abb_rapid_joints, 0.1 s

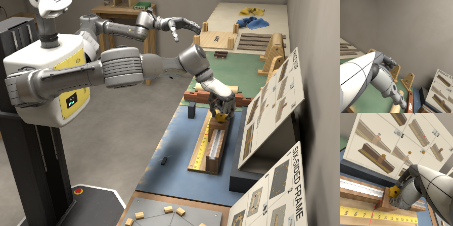R joints 106 35 -96 102 70 -77 109, 689 15 118, 0 0 -100, 96 -27 0, 21, tips 14 24 134, 18 74 135, 7 49 68, -11 47 60. L joints -57 74 53 139 29 -22 127, 461 480 264, 72 -59 -38, -68 -70 -22, 104, tips 9 10 133, 25 -112 135, 6 -113 135, -11 -113 131. Torso joints 579. Base. Camera 808 -1088 750, -24 84 -49, 97 26 -2
T_ROB_R: MoveAbsJ [106.3,35.1,-96.3,101.7,69.7,-77.3,109.0], vmax, fine, tool0;
T_ROB_R: g_MoveTo 20.9;
T_ROB_R: Set_thumb [14.3,24.4,134.0];
T_ROB_R: Set_index [17.6,74.3,135.0];
T_ROB_R: Set_middle [6.9,48.7,67.7];
T_ROB_R: Set_ring [-10.8,47.1,60.1];
T_ROB_L: MoveAbsJ [-56.7,74.3,52.6,139.0,28.9,-22.0,126.7], vmax, fine, tool0;
T_ROB_L: g_MoveTo 103.7;
T_ROB_L: Set_thumb [8.8,9.9,133.1];
T_ROB_L: Set_index [24.9,-112.5,134.8];
T_ROB_L: Set_middle [6.5,-112.5,135.3];
T_ROB_L: Set_ring [-11.3,-113.2,131.3];
Set_torso [579.3];
Set_base [0.0,0.0,0.0];

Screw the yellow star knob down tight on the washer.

T_ROB_R: MoveAbsJ [107.1,32.1,-95.9,98.6,73.5,-83.7,117.0], vmax, fine, tool0;
T_ROB_R: g_MoveTo 6.7;
T_ROB_R: Set_thumb [17.3,60.4,121.0];
T_ROB_R: Set_index [22.0,41.0,121.8];
T_ROB_R: Set_middle [7.0,48.3,67.4];
T_ROB_R: Set_ring [-10.8,47.2,60.1];
